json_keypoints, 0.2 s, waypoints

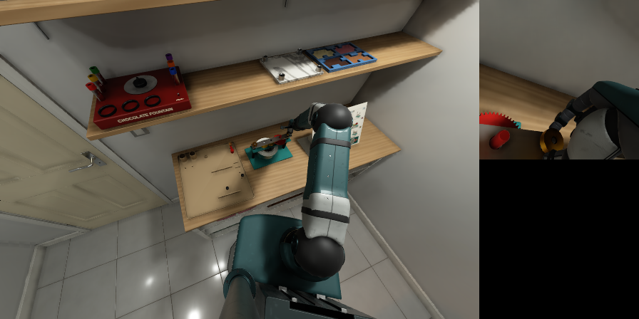R 742 -14 177, 0 0 -100, 100 -4 0, 11, tips 9 29 124, 20 65 126, 7 45 70. Base. Head 10 58. Camera 8 184 963, 52 9 -85, 17 -99 0
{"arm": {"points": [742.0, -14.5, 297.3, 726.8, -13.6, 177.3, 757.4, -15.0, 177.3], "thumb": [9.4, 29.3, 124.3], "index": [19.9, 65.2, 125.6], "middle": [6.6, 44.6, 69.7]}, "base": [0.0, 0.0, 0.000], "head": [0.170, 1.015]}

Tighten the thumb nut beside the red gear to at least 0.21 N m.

{"arm": {"points": [742.2, -14.1, 298.3, 731.8, -13.5, 178.4, 751.8, -14.1, 178.3], "thumb": [20.4, 47.3, 118.3], "index": [18.6, 47.8, 119.8], "middle": [6.6, 44.6, 68.9]}, "base": [-0.1, 0.0, 0.000], "head": [0.172, 1.015]}
